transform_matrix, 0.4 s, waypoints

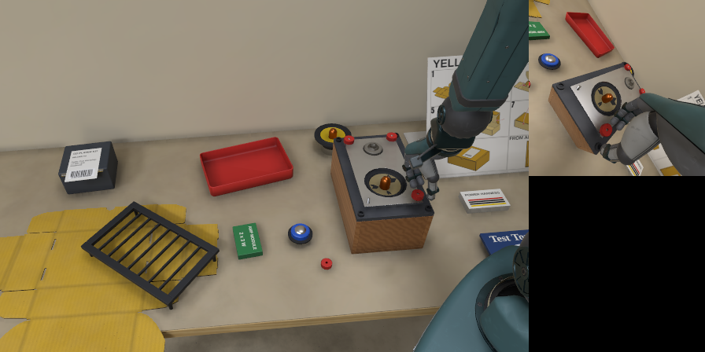R 321 -303 168, -27 0 -96, 81 -53 -23, 36, tips 15 21 124, 24 73 125, 7 73 125. Base. Camera 110 386 839, 49 -53 -69, -75 -66 -3
matrix: 0.513 0.814 -0.273 0.321 0.846 -0.533 0.002 -0.303 -0.144 -0.232 -0.962 0.168; gripper: 0.036; thumb: 0.015 0.021 0.124; index: 0.024 0.073 0.125; middle: 0.007 0.073 0.125
base: 0.000 0.000 0.000

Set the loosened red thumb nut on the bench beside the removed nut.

matrix: 0.774 0.633 -0.006 0.328 0.633 -0.774 -0.002 -0.304 -0.006 -0.003 -1.000 0.156; gripper: 0.037; middle: 0.007 0.073 0.126
